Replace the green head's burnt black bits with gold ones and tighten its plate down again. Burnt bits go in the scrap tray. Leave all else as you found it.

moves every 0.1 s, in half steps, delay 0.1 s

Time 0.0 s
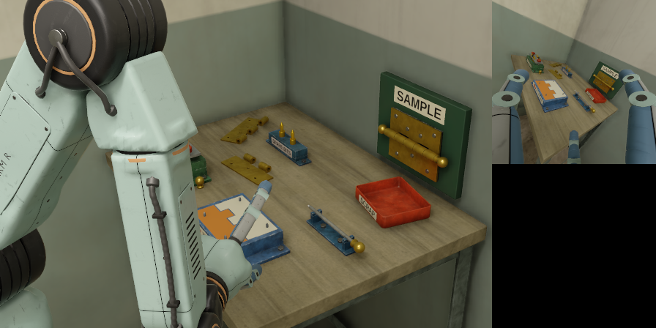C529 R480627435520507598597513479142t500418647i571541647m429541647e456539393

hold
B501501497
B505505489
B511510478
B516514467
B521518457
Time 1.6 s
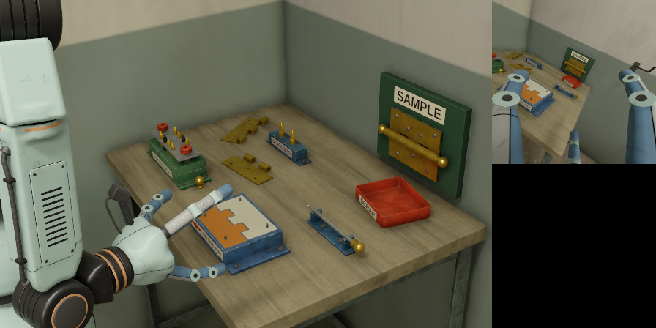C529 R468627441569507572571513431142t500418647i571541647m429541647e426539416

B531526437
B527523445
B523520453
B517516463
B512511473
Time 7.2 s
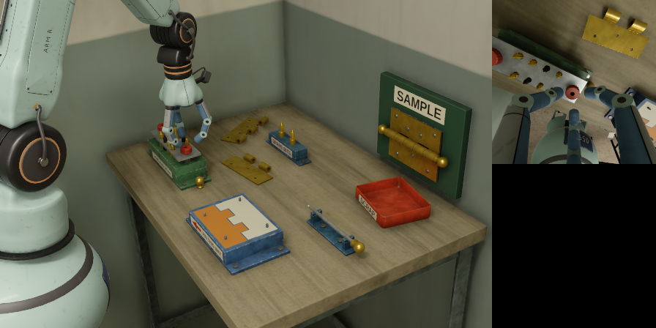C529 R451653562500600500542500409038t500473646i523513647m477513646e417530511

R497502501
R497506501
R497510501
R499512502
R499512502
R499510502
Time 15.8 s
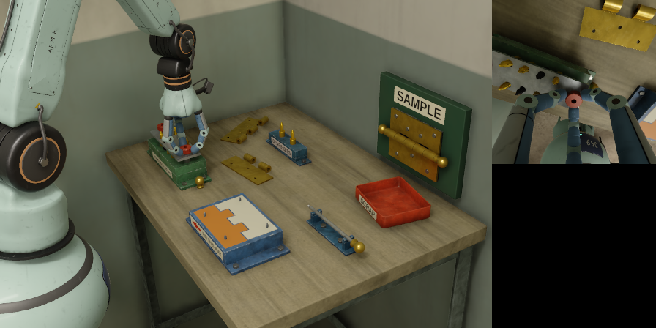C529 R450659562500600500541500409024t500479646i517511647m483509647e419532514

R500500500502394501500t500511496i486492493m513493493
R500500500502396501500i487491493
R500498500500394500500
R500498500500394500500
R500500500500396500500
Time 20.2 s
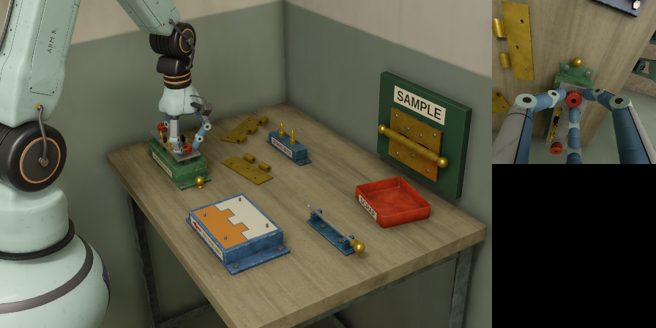C529 R450658562500600500401500485030t500477646i520513647m481511647e418531514

R500502500498606499500t500499500
R500502500500606500500
R500502500500604500500i501499500
R500500500499606502500
R500500500499606502500
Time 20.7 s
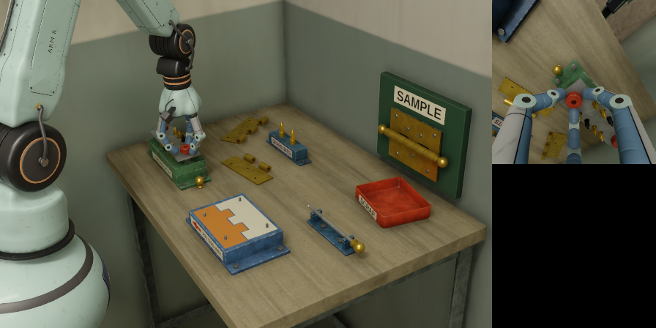C529 R450659562500600500435500576031t500476646i521512647m480512647e419532514

R500500500498604499500
R500500500498604499500
R500500500500604500500
R500500500500606500500
R500500500500606500500
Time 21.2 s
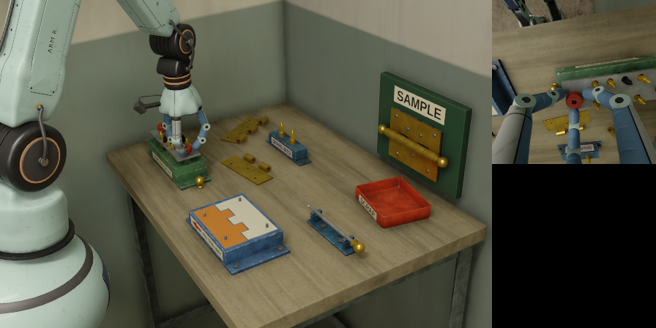C529 R450659562500600500528500596032t500476646i521512647m480512647e419532514

R500500500500606500500
R500500500500604500500
R500500500500604500500
R500500500499604502500
R500500500499606502500
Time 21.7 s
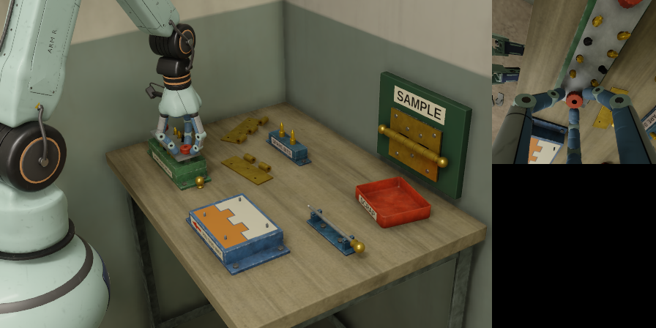C529 R450659562500600500596500528032t500476646i521512647m480512647e419532514

R500500500498606499500
R500500500498604499500
R500500500500606500500
R500500500500604500500
R500500500498606499500
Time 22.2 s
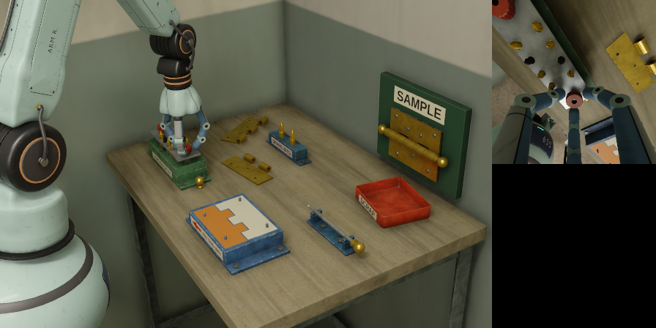C529 R450659562500600500575500434032t500476646i521512647m480512647e419532514

R500500500498604499500
R500500500500604500500
R500500500500606500500
R500500500498598499500
R500500500498562499500
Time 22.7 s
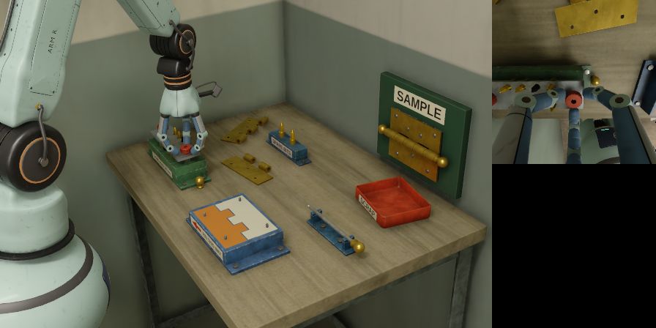C529 R450659562500600500486500401032t500476646i521512647m480512647e419532514

R499500502500522500500
hold
hold
R500500500500488500500t500504500i495498500m504497500
R500500500500470500500
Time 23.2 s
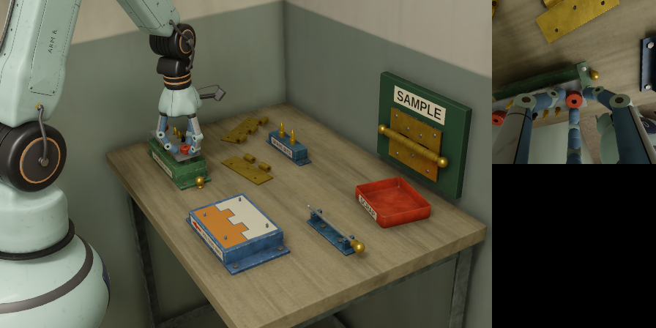C529 R450659562500600500469500405031t500476646i521512647m480512647e419532514

R500500500500438500500t500504500i495498500m504497500
R500500500502410501500t500504500i500499500m505498500
R500500500502396501500t500501500i497497499m503499499
R500500500500392500500t500505498i491494496m508496496
R500500500500392500500t500509496i486491493m513493493
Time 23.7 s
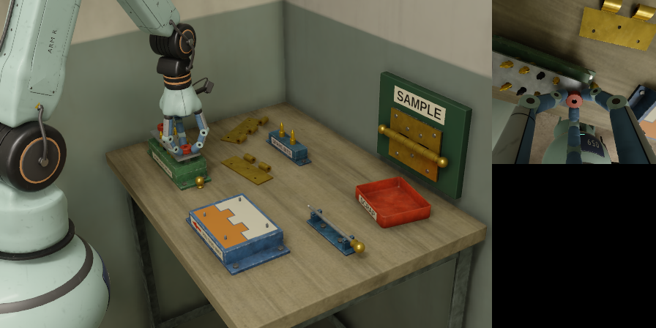C529 R450658562500600500541500409024t500480647i517511647m483509647e419532514

R500500500502392501500t500510495i485491492m514492492
R500498500502394501500
R500498500500394500500
R500498500500394500500m513493493
R500498500502390501500
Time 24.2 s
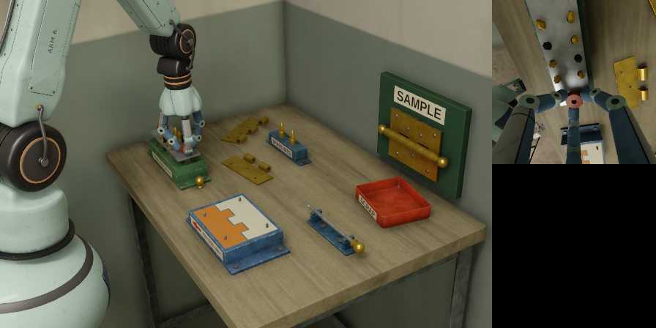C529 R450659562500600500599500487021t500481646i516510647m484509646e419532514

R500498500502392501500
R500498500500394500500
R499498502500392500500
R498498499502392501500
R498498499502392501500
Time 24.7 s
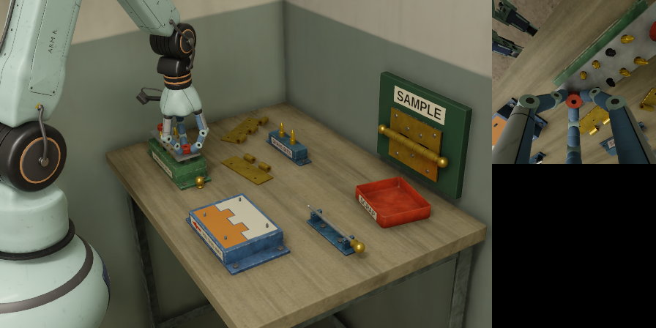C529 R450658562500600500562500578021t500481646i516510647m484509646e419532514

R498498499500392500500
R500498500500394500500
R500498500500394500500
R498498499500392500500
R498498499500394500500
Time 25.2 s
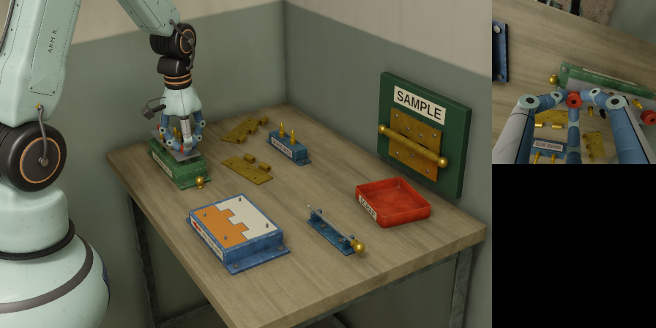C529 R450658562500600500466500594021t500481646i516510647m484509646e419532514

R498498499502394501500
R500498500502392501500
R500498500500392500500
R500496500500392500500
R500496500502392501500
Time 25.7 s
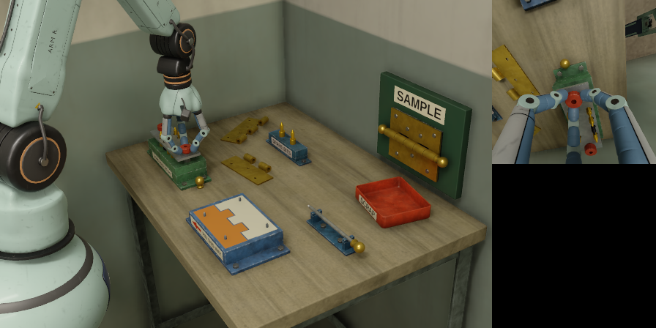C529 R450658562500600500402500520021t500481646i516510647m484508646e419532514

R500494500503394499500
R500494500501392498500
R500494500500400500500
R500494500500438500500
hold
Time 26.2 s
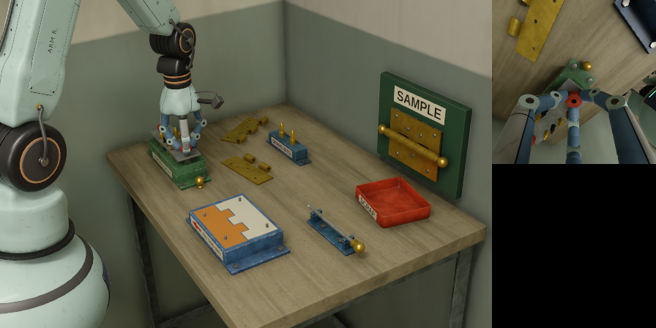C529 R450658562500600500427500432021t500481646i516510647m484509646e419532514

hold
R500494500500500500500
hold
R500500500
hold
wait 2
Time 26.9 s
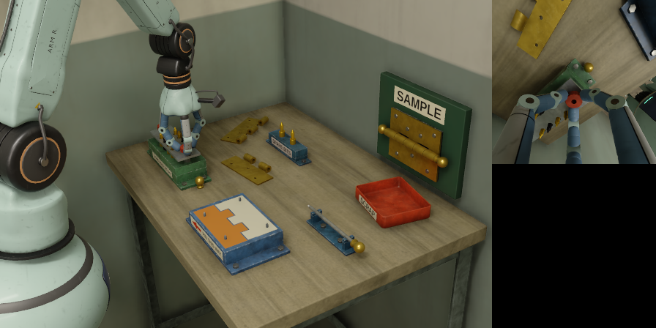C529 R450658562500600500430500429021t500481646i516510647m484509646e419532514

R500496500500504500500t500508496i489493494m511494494
R500494500500510500500t500503499i495497498m505497498
R500494500500524500500t500499500i501500500m499500500
R500496500500542500500t500497500i502502500m498501500
R501498498500570500500t500497500i503502500m497502500
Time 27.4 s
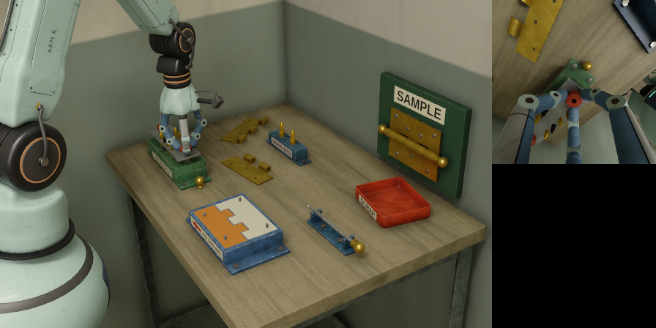C529 R450658562500600500420500439024t500479646i518510647m483509647e418531514

R501500498500592500500
R500502500500602500500i501501500
R500502500500606500500i501501500m498501500
R500502500497604501500
R500502500497606501500t500499500
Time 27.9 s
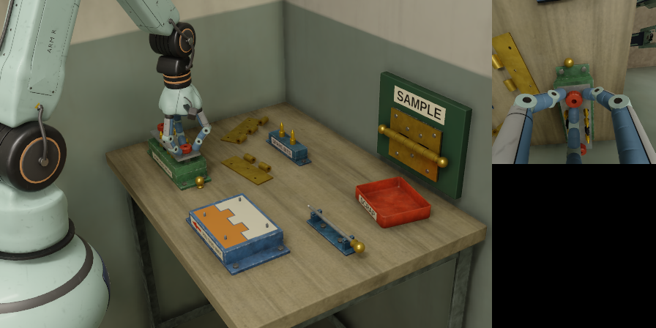C529 R450658562500600500403500525030t500477646i520512647m480511647e418531513

R500502500500604500500
R500500500500606500500
R500498500500606500500
R500500500498606499500
R500500500498606499500
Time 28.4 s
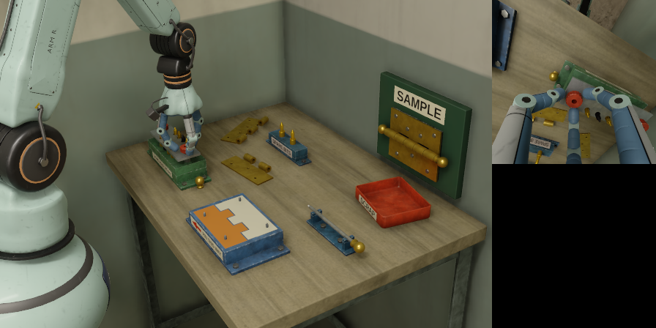C529 R450658562500600500468500595032t500476646i520512647m479512647e419531514

R500500500500604500500
R500500500500606500500
R500500500500604500500
R500500500500606500500
R500500500500606500500
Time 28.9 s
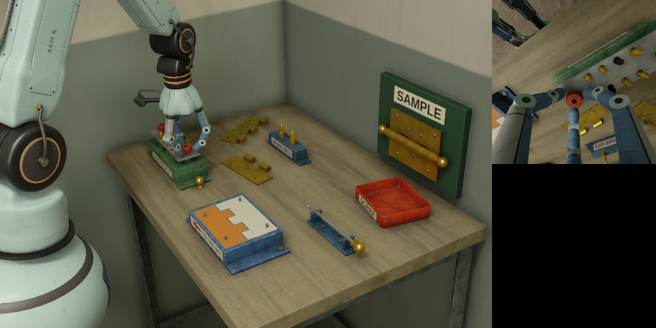C529 R450658562500600500563500578032t500476646i520512647m479512647e419532514

R500500500499606502500
R500500500499604502500
R500500500498604499500
R500500500498604499500
R500500500500606500500
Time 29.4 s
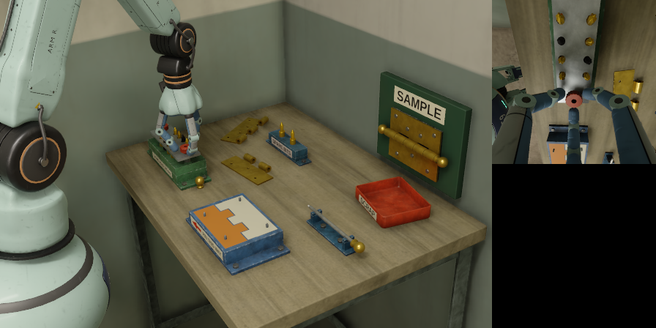C529 R450658562500600500599500489032t500476646i520512647m479512647e419532514

R500500500500606500500
R500500500498604499500
R500500500498604499500
R500500500500604500500
R500500500500604500500
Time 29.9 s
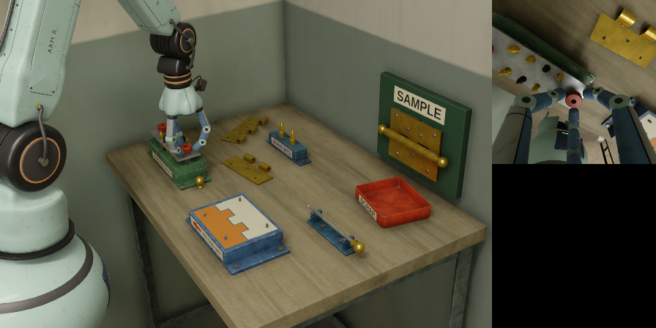C529 R450658562500600500544500410032t500476646i520512647m479512647e419532514

R500500500498606499500
R500500500498600499500
R500500500500562500500
hold
hold
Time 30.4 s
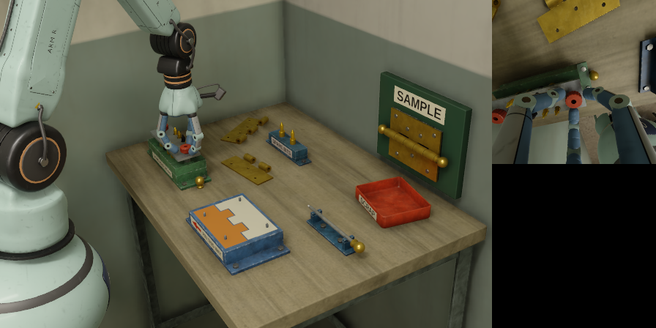C529 R450658562500600500469500405032t500476646i520512647m479512647e419532514

hold
R500500500500488500500t500505500i495496499m505497499
R500500500500472500500
R500500500500438500500i495497500m505498500
R500500500500408500500t500501500i499500500m500501500
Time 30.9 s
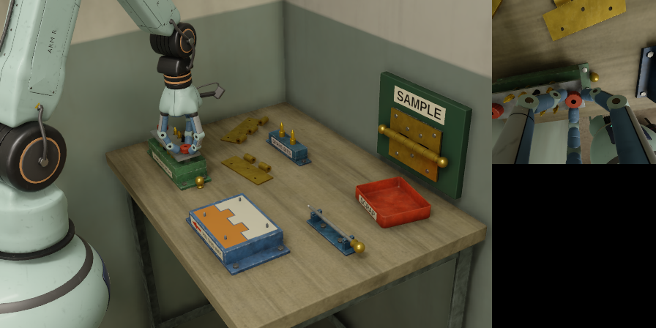C529 R450658562500600500485500401025t500479647i517510647m482510646e419532514

R500500500500398500500t500504498i495497497m505497497
R498500499502396501500t500509496i490494494m510494494
R498500499502394501500t500511495i486492492m514492493
R500500500502392501500m512493494
R500498500500392500500
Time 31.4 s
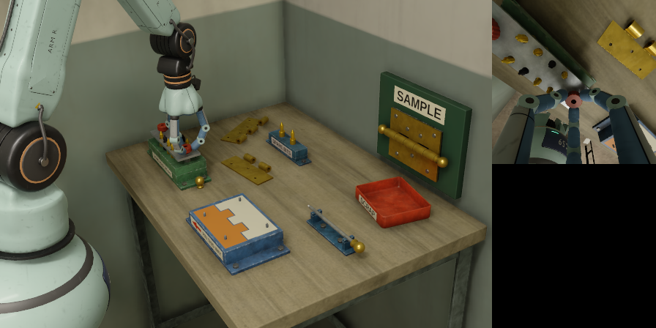C529 R450658562500600500574500432022t500481646i516509646m484509645e419532514

R500498500500392500500
R498498499502392501500
R498498499502394501500
R500498500500392500500
R500498500500392500500
